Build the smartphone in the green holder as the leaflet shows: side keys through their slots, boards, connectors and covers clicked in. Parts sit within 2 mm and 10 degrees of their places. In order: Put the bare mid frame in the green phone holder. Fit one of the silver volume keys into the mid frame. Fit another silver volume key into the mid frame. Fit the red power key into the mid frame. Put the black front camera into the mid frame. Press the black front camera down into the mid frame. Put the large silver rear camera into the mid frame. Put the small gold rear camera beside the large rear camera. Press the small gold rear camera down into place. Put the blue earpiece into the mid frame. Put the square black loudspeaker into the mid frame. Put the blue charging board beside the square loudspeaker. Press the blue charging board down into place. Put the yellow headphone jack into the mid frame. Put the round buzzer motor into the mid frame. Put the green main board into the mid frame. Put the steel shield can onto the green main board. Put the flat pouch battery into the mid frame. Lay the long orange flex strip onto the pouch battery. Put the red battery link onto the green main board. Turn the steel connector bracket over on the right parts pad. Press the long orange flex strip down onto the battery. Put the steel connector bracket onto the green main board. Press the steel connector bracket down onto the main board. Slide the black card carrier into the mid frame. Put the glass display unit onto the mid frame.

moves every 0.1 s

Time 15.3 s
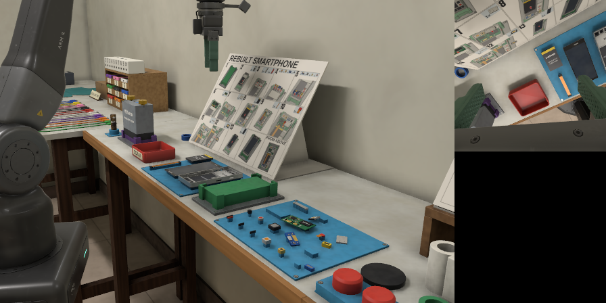C516 R486530542500600500514500401110e424460474

R499499499500500500460
R500498489500499500460
R500497473500498500460
R500495456500496500500
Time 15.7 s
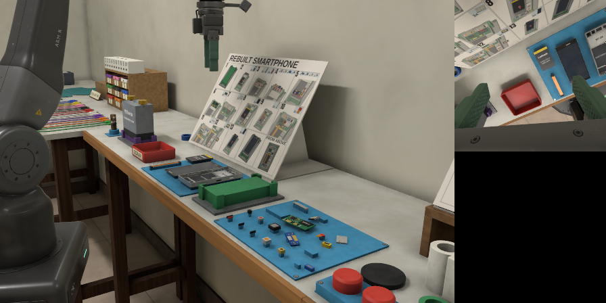C516 R486529534500600500516500401087e422458470

R500494444500495500460
R500494438500495500460
R500494437500494500460
R501493437500494500463
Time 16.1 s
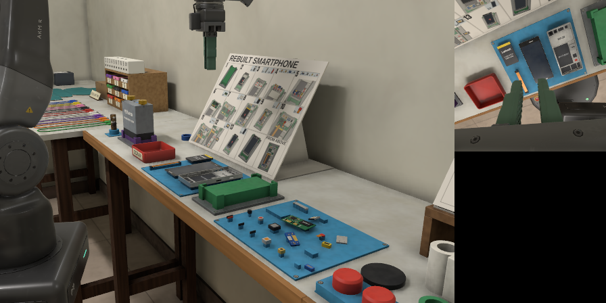C516 R486527508500600501525501403007e415452454

R501493437500494500500
R501494437499493500500
R501494437499493500500
R501494437499493500500
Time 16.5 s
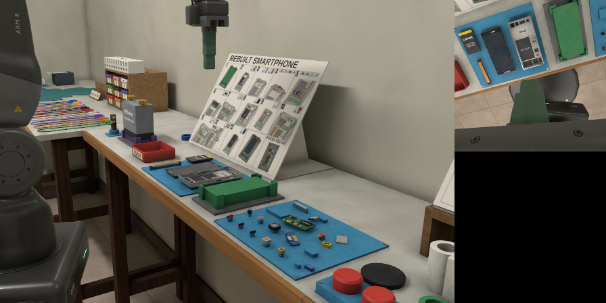C516 R487524481500600501534501406000e407450441

R500494436499493500500
R501494436499493500500
R501494437499494500500
R501495440499494500500
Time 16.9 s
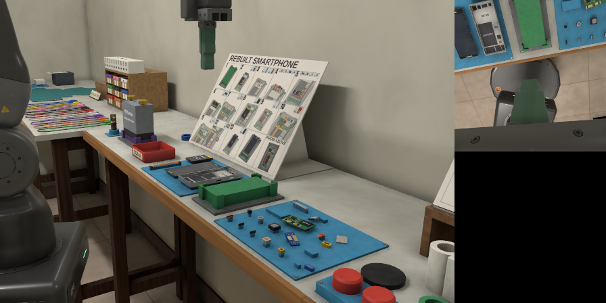C516 R487522454500600501543501410000e398449434

R501495445499494500500
R501495455499495500500
R501496466499496500500
R501498479
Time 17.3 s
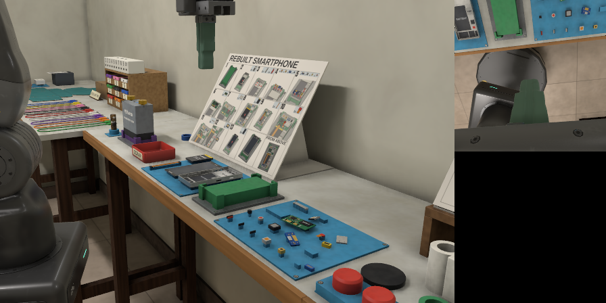C516 R487520436500600501549501413000e396449434

R501499491499499500500
hold
hold
hold
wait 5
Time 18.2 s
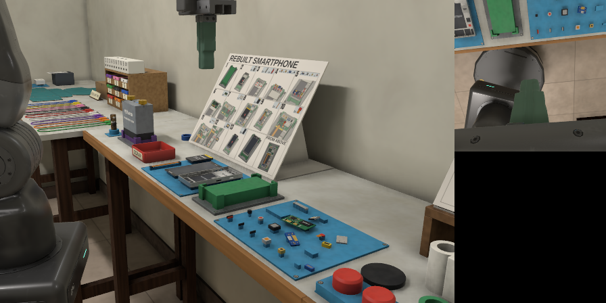C516 R487520435500600500550500413000e396449434

R500507511500500500540
R500516523500500500540
R500530534500499500540
R499540540500499500540
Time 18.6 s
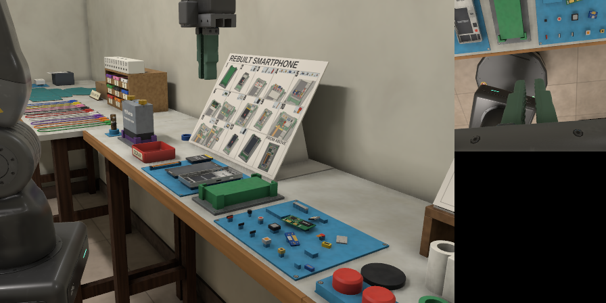C516 R487527444500600500550500413021e398449434

R499547543500500500540
R499548544501500499532
R499549543
R499550542501499500500
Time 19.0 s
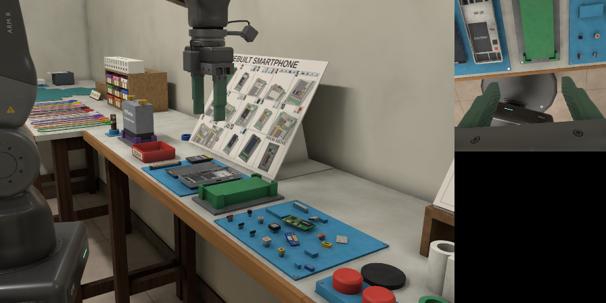C516 R487548463500600500550500414072e407450439

R500551542
R500550541
R499546538
R499542532
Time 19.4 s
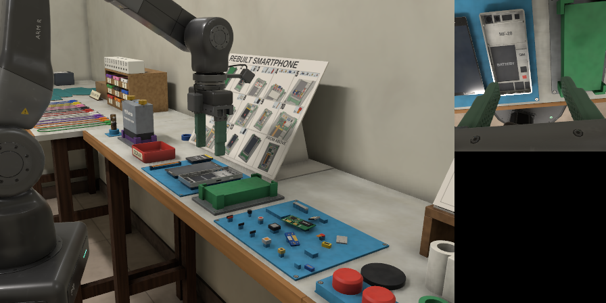C516 R487569480500600500551500414072e421453451

R499533523
R500523515
R500511507
R500503501500499500500
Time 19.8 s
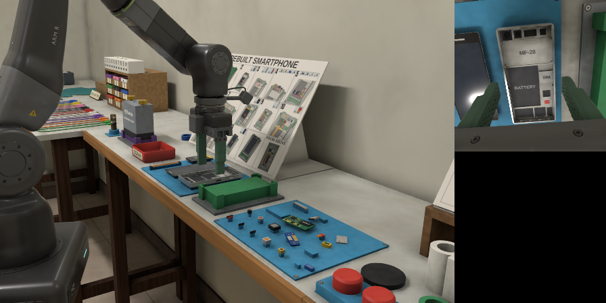C516 R487580488500600500551500414072e428456459

R499500499
hold
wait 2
R500499499
R499498499
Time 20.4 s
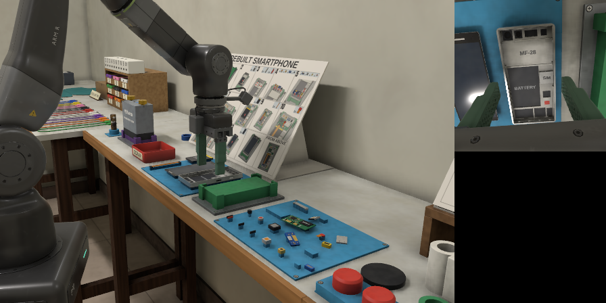C516 R487580488500600500552500414072e428456459

hold
hold
R500500499
hold
R500504499
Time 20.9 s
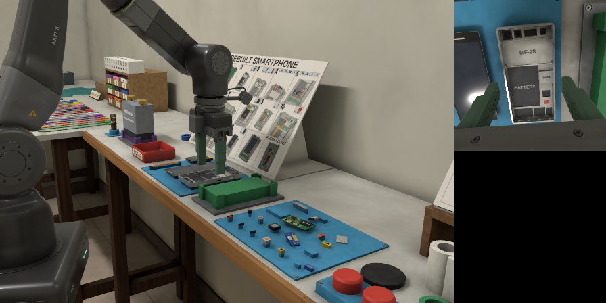C516 R487580487500600500552500414072e428456459

R500510499
R500513499
R500510500
R499504499
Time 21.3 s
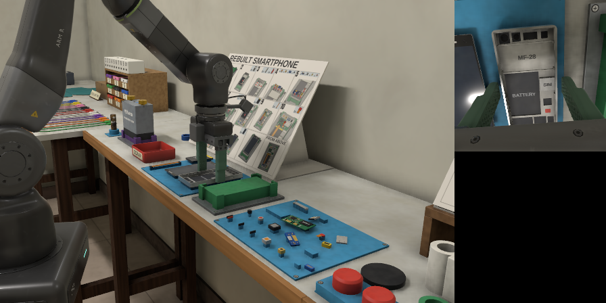C516 R487585487500600500552500414072e431458461

R499501499
hold
R500500500500500499487
hold
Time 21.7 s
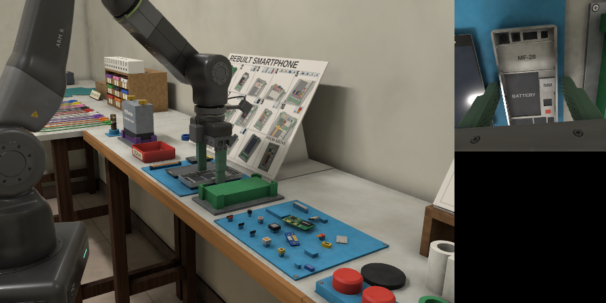C516 R487585487500600500552499414072e431458462

hold
hold
hold
hold
R499495499
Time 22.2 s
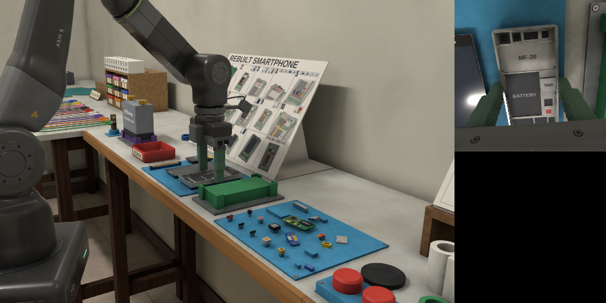C516 R487585487500600500552499414063e431458462

R500489498
R503479494
R507474486
R516477471
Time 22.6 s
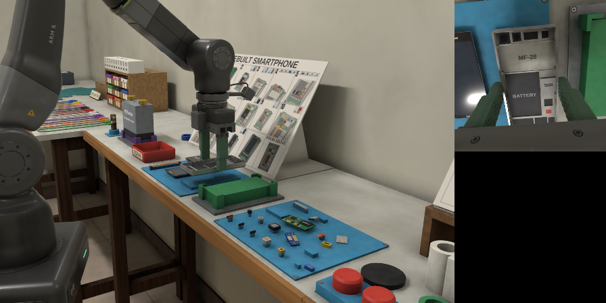C516 R489576483501600500552500415063e427455457

R525484459
R527494456
R523502461500501500500
R516507472
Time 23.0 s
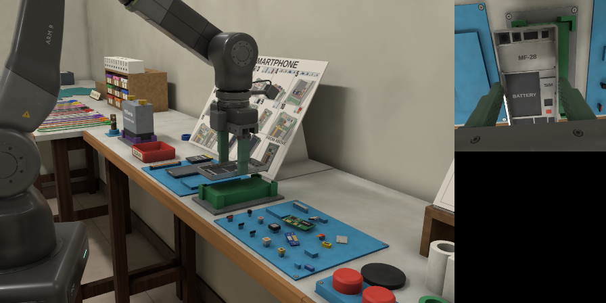C516 R500574466500600501551500414063e431455451

R510509482
R505506492
hold
hold
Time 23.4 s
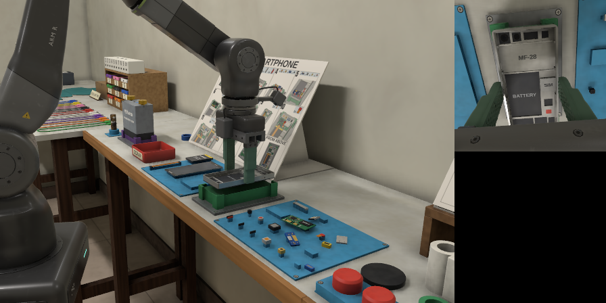C516 R502577463500600500551500414063e434456450

hold
R499499499
hold
R499502499
R499508500500499500500
R499510500
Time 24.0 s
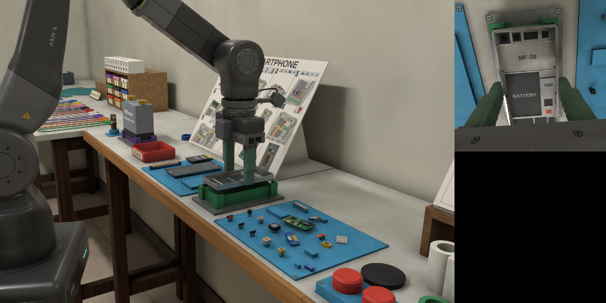C516 R502578463500600500552500414063e435457451

R499507500
hold
R499501499
R500500499500500500510
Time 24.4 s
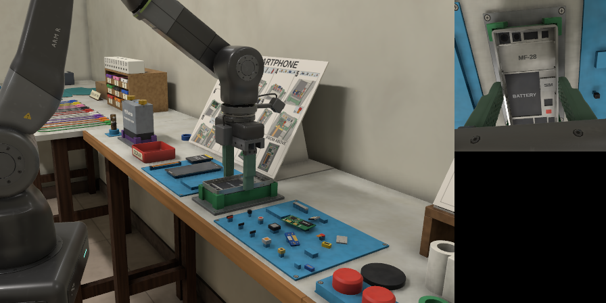C516 R502580463500600500552500414063e436457451

R500500499500500500505
hold
hold
hold
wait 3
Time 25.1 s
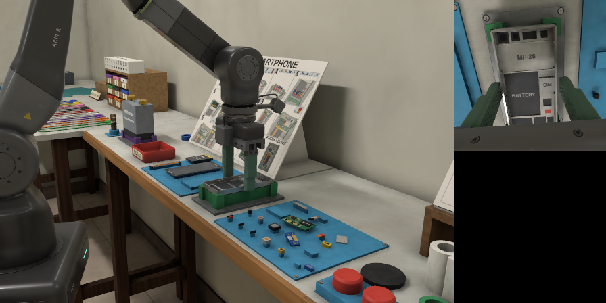C516 R502580463500600500552500414068e436457451

R499493500
R499488499500498500500
R499486492500489500500
R500489484500480500460
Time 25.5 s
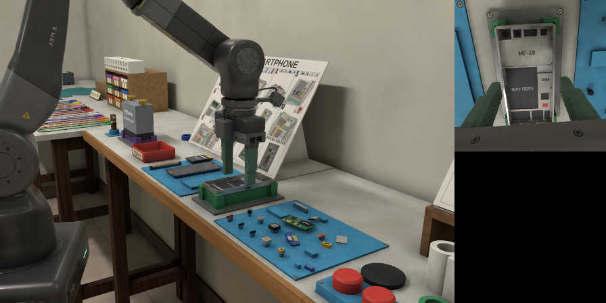C516 R502576461500600500557500418068e434456450

R500493473500471500460
R501497463500465500460
R501500457500461500500
R501503456500459500465
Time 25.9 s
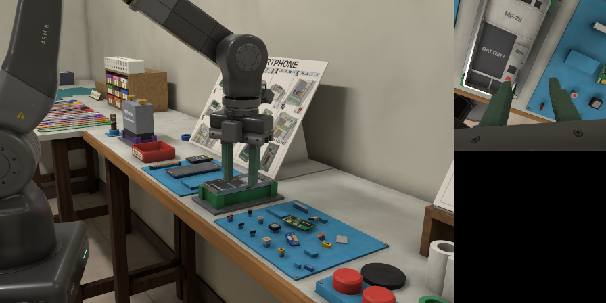C516 R502575447500600500590500455031e433455444

R501505458500458500500
R501506461499458500500
R500506467499460500500
R500507473500462499500
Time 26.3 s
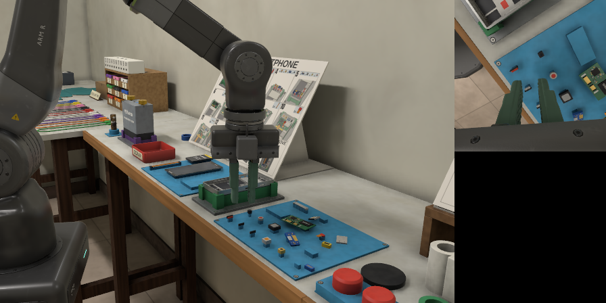C516 R503577432500600500600500508018e436456439

R500507481500467499500
R500507488499474500500
R500504494499485500500
R499501498
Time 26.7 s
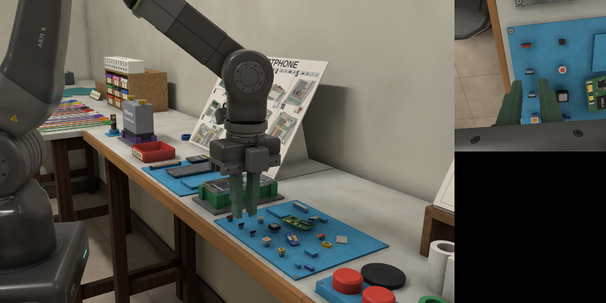C516 R503580424500600500587500550018e438457437

hold
hold
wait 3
R499500501
hold
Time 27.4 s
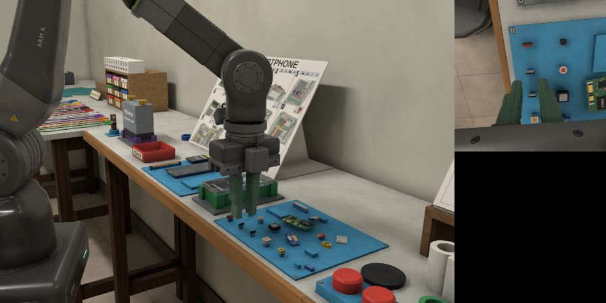C516 R503580424500600500586500551018e438457437

hold
hold
R500507500
R500513500
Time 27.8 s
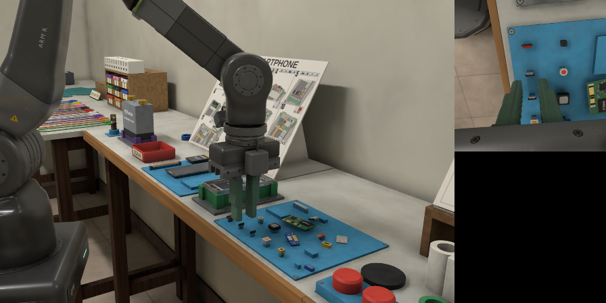C516 R503583424500600500586500551018e439457437

R499512500
R499506500
R499502500
R500501500
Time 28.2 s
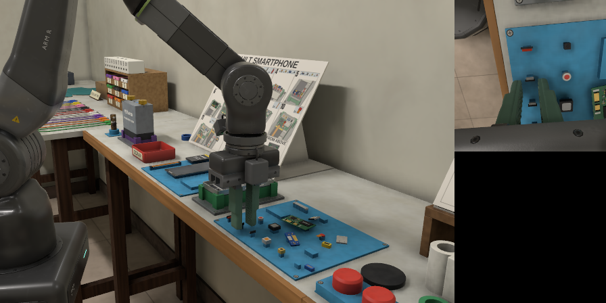C516 R503585424500600500586500551018e442458437

R500500500500500500491
hold
R499499500
hold
hold
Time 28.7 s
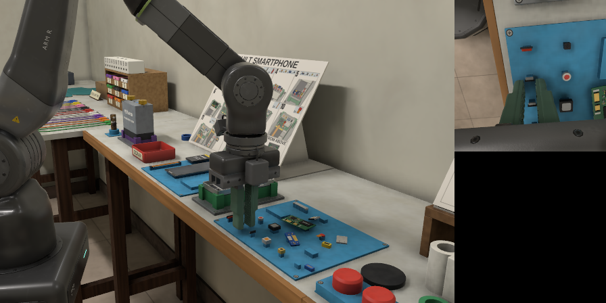C516 R503585424500600500586500551011e442458437

hold
hold
R499499500500500500497
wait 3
R500495500
R500489502
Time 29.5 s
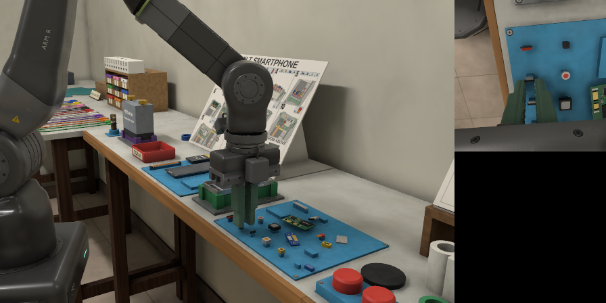C516 R503584424500600500586500551011e441458437

R500485513
R500483526
R501484542
R503486554
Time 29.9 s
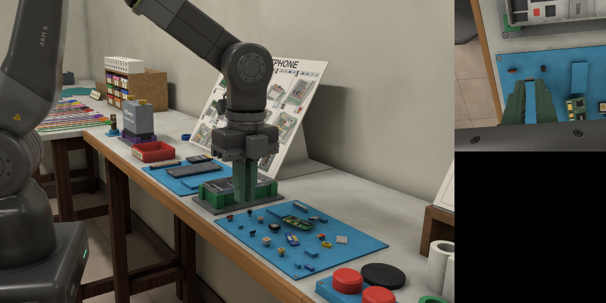C516 R504577438500600500586500551011e436456441

R504489560
R503492560
R502497555
R502500547
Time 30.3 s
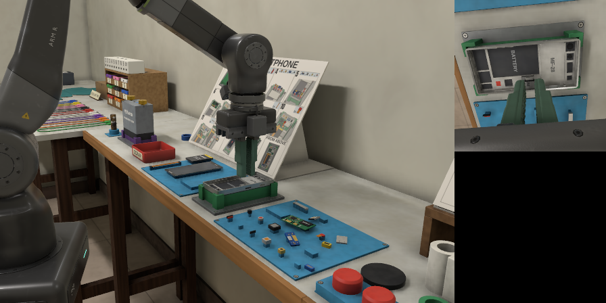C516 R505575463500600499586501551011e435457449

R502504533
R501507520
R500505509
R500501503
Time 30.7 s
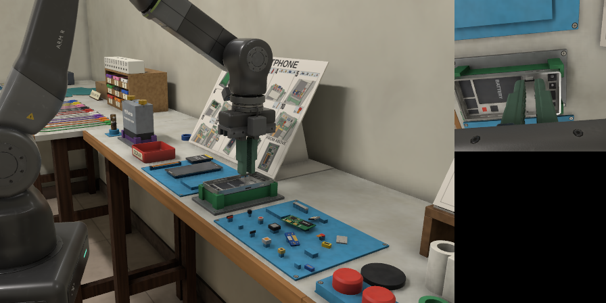C516 R506577471500600500586501551011e438458454

hold
hold
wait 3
R499499498
hold
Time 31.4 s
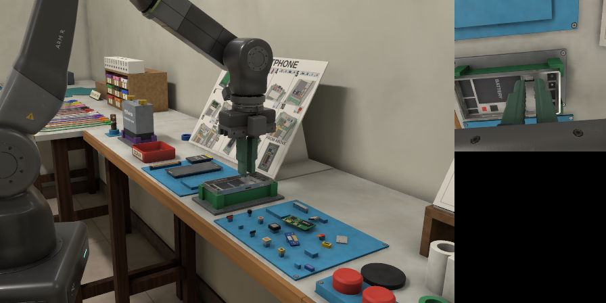C516 R506577470500600500586500551011e437458454

hold
hold
R500504500
R500507499
R500507499
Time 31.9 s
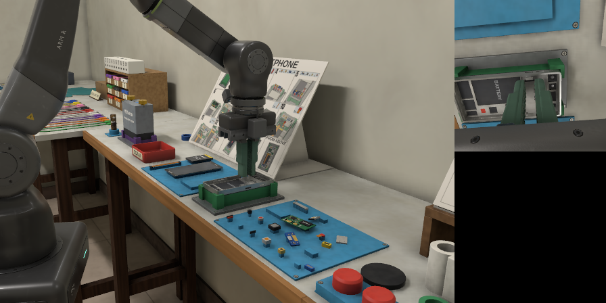C516 R506578470500600500586500551011e439459454

R499504500
R499502500
R499500500500500500504
hold
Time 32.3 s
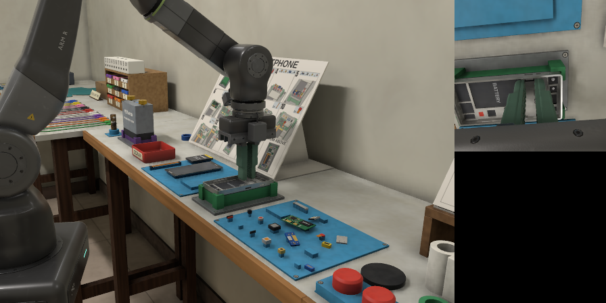C516 R506580470500600500586500551011e439459455

hold
hold
R500499499
R500499498
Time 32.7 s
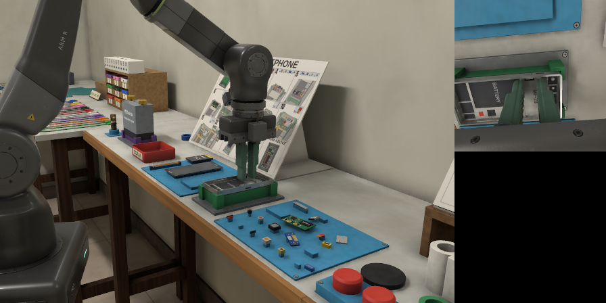C516 R507580470500600500586500551015e439459455

R501500497
R503500498
R504499501
R502499502
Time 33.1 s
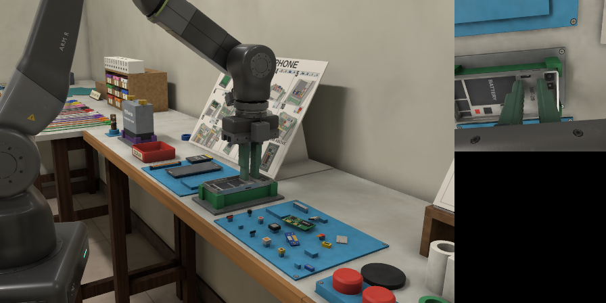C516 R508580470500600500586500551015e440460455

hold
hold
R500499499500500499486
hold
hold
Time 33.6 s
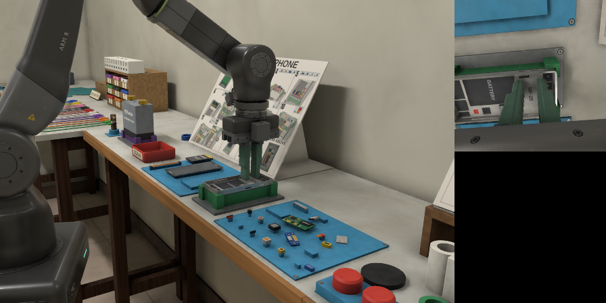C516 R508580470500600500586500551015e440460455

hold
hold
hold
R499500500
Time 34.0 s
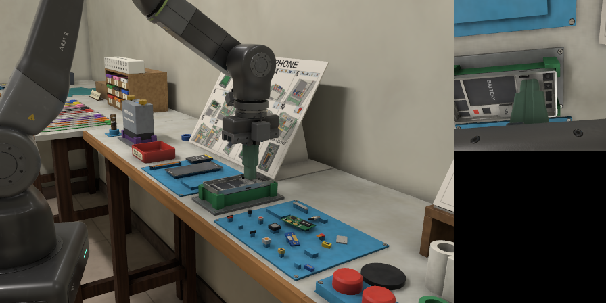C516 R508580470500600500586500551000e440460455

R498501500
R498501501
R498500502
R498499502
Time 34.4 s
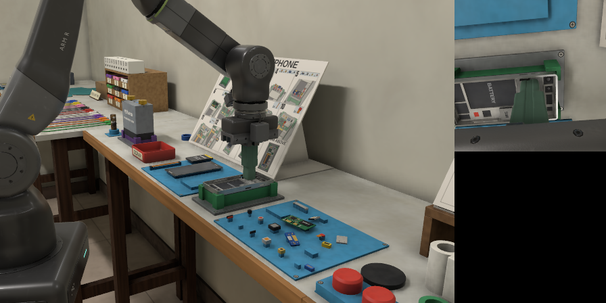C516 R508580471500600500586500551000e440460455

R497499500
hold
R498500498
R498500499
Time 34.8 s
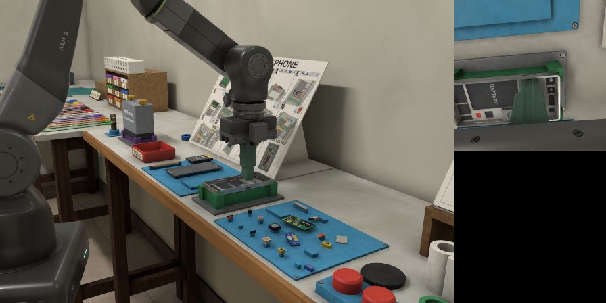C516 R507580471500600500586500551000e440460455

R497499501
hold
hold
hold
R500500498
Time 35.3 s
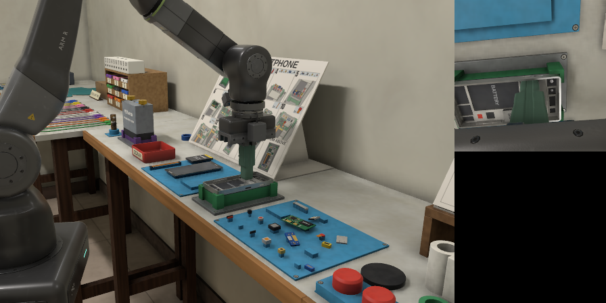C516 R506580471500600500586500551000e439459455

R501499497
R501494498
R500489497
R499487488
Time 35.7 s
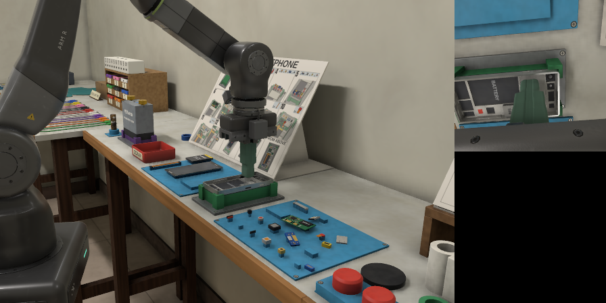C516 R507578470500600500586500551000e438459454

R499488476500500500518
R500491462
R500496450
R500500445
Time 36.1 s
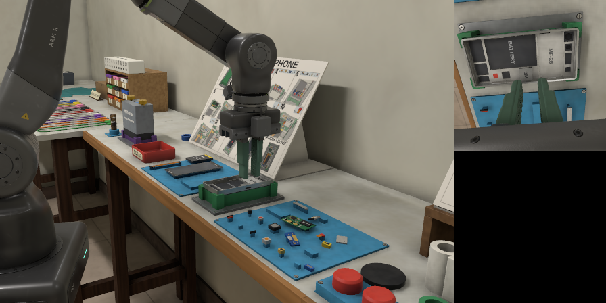C516 R507574455500600500586500551018e436457447

R500502444
R501504444
R500506446
R500508452
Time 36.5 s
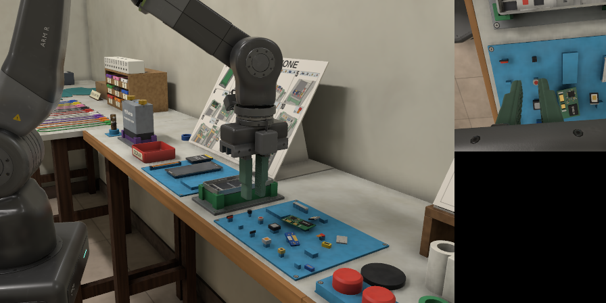C516 R508576434500600500586500551018e438457439

R500508460
R500508471
R499508481
R499505490
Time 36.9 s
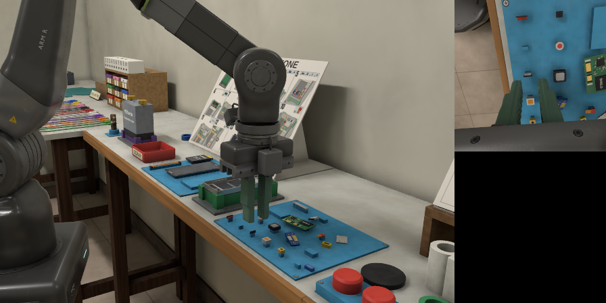C516 R508580417500600500586500551018e442458434

R499501497500500500500
hold
hold
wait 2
R500500501
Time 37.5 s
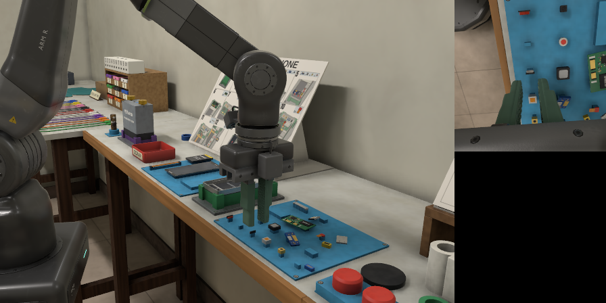C516 R508580417500600500586500551018e442458434

hold
hold
hold
R499506501
R499513501
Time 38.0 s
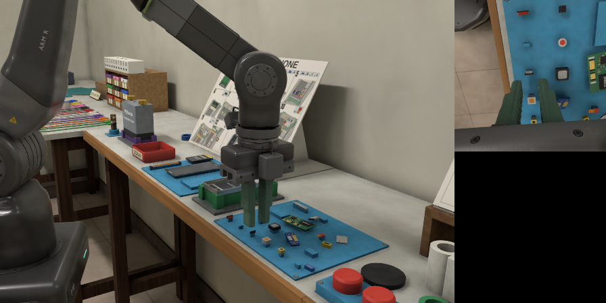C516 R508581417500600500586500551018e443459434

R499512500
R499507500
hold
R499500500
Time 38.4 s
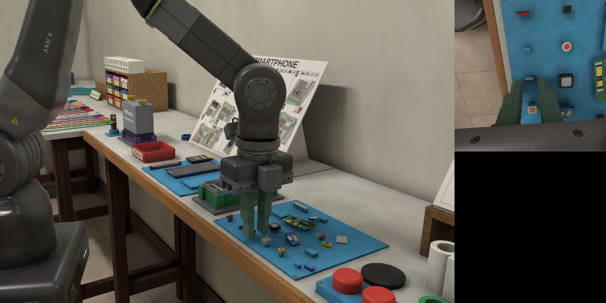C516 R508585417500600500586500551018e446460434

R499500500500500500491
hold
R500499500
hold
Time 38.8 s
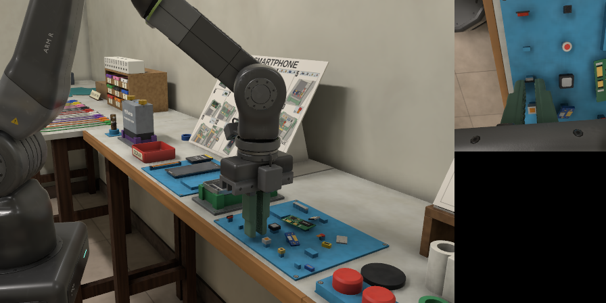C516 R508585417500600500586500551011e446460434

hold
hold
R499495500500500500497
R499489502500500500506
R499485511
